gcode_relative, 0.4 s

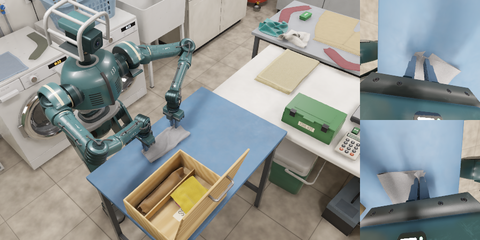R 290 40 817, -5 1 -100, -100 2 5, 2. L 290 260 814, 0 0 -100, 99 10 0, 20. Base. Camera 1146 -585 2084, -48 50 -72, 75 66 -4

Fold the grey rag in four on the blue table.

T1 G91 G1 X0.0 Y0.0 Z0.0 A0.0 B0.0 C0.0 S1.2
T2 G91 G1 X2.7 Y1.1 Z0.0 A-0.3 B0.2 C0.0 S14.3
